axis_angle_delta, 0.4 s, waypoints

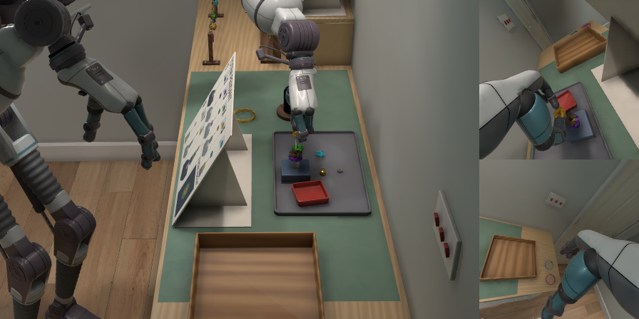R 729 -329 420, 0 0 -100, 100 0 0, 119, tips 21 -14 152, 30 130 154, 6 130 155. L 790 268 128, 0 0 -100, -66 75 0, 11, tips 24 -35 134, 26 -77 135, 9 -55 80. Base. Camera 1518 -1172 1150, -44 70 -56, 85 52 -2

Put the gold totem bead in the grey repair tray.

right position: 0.0 0.0 0.0; thumb: 0.0 0.0 0.0
left position: 2.3 6.8 -0.4; rotation: -0.14 0.97 0.17 0.2; gripper: 0.0; thumb: 0.0 -0.6 -0.3; index: 0.1 0.7 -0.3; middle: 0.0 0.0 0.0
base: 0.0 0.0 0.0
